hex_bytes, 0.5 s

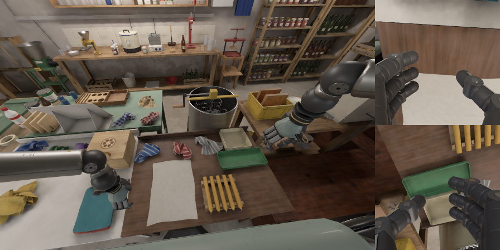R 375 447 310, -4 100 2, -100 -4 6, 30, tips 0 -25 145, 23 23 146, 0 23 146, -23 23 146. L -293 681 166, 0 100 0, -10 0 99, 49, tips 0 34 145, 23 -33 147, 0 -33 147, -23 -33 147. Base. Camera 815, 0 73 69, 100 0 0

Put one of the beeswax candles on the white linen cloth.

9516A1B1A6FC82CB1FC218008008008008008008008008008008008008008008008008008009B0800800800800800800800800800800800800800800800
